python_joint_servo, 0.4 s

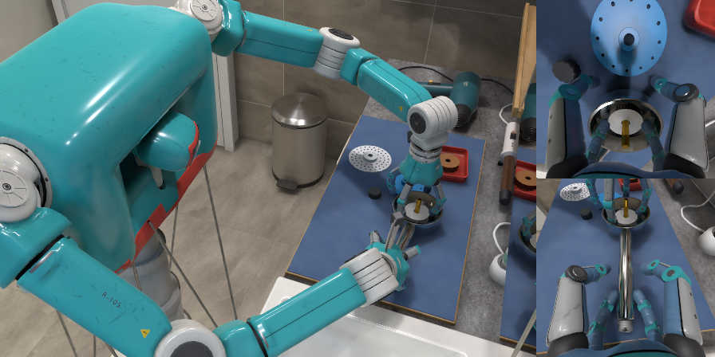R joints 52 12 -48 69 76 -53 95, 508 93 49, 9 77 -64, 64 -53 -55, 46, tips 0 -36 123, 35 0 123, 0 24 125, -24 0 125. L joints 54 46 -51 82 -111 91 108, 519 282 36, 0 0 -100, 38 92 0, 80, tips 0 52 123, 52 0 123, 0 -42 123, -42 0 123. Torso joints 490. Base. Camera 544 -600 832, -28 70 -66, 93 36 -2
right.servo_j([0.911, 0.211, -0.833, 1.210, 1.327, -0.922, 1.654])
right.gripper.move(0.046)
right.move_thumb(0.000, -0.036, 0.123)
right.move_index(0.035, 0.000, 0.123)
right.move_middle(0.000, 0.024, 0.125)
right.move_ring(-0.024, 0.000, 0.125)
left.servo_j([0.949, 0.798, -0.892, 1.428, -1.942, 1.584, 1.880])
left.gripper.move(0.080)
left.move_thumb(0.000, 0.052, 0.123)
left.move_index(0.052, 0.000, 0.123)
left.move_middle(0.000, -0.042, 0.123)
left.move_ring(-0.042, 0.000, 0.123)
torso.move(0.490)
base.move(0.000, 0.000, 0.000)

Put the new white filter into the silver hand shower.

right.gripper.move(0.031)
right.move_index(0.036, 0.000, 0.124)
right.move_middle(0.000, 0.016, 0.123)
right.move_ring(-0.016, 0.000, 0.123)
left.servo_j([0.949, 0.799, -0.892, 1.427, -1.941, 1.585, 1.879])
left.gripper.move(0.074)
left.move_thumb(0.000, 0.046, 0.123)
left.move_index(0.047, 0.000, 0.123)
left.move_middle(0.000, -0.042, 0.122)
left.move_ring(-0.042, 0.000, 0.122)
